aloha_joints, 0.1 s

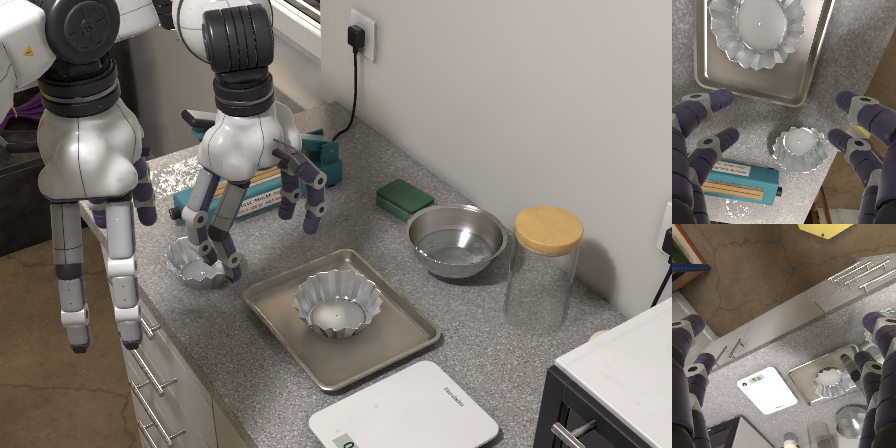R joints 129 16 -101 79 126 -97 -51, 665 -71 271, 0 0 -100, -38 92 0, 202, tips 29 -117 235, 29 116 235, -29 116 235, -29 -116 235. L joints 107 32 -87 88 -78 101 -60, 736 220 121, 3 0 -100, -47 -88 -2, 133, tips 29 80 234, 29 -79 235, -29 -78 234, -29 78 234. Torso joints 512. Camera 1192 -824 987, -24 76 -60, 95 30 -1
[1.864, 0.551, -1.515, 1.541, -1.359, 1.767, -1.042, 0.66, 0.029, 0.080, 0.234, 0.029, -0.079, 0.235, -0.029, -0.078, 0.234, -0.029, 0.078, 0.234, 2.244, 0.287, -1.765, 1.381, 2.198, -1.701, -0.888, 1.00, 0.029, -0.117, 0.235, 0.029, 0.116, 0.235, -0.029, 0.116, 0.235, -0.029, -0.116, 0.235, 0.512]

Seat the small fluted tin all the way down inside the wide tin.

[1.868, 0.615, -1.489, 1.668, -1.300, 1.793, -0.965, 0.62, 0.029, 0.076, 0.235, 0.029, -0.071, 0.235, -0.029, -0.071, 0.234, -0.029, 0.071, 0.234, 2.244, 0.285, -1.766, 1.378, 2.197, -1.704, -0.889, 1.00, 0.029, -0.117, 0.235, 0.029, 0.116, 0.235, -0.029, 0.116, 0.235, -0.029, -0.116, 0.235, 0.512]
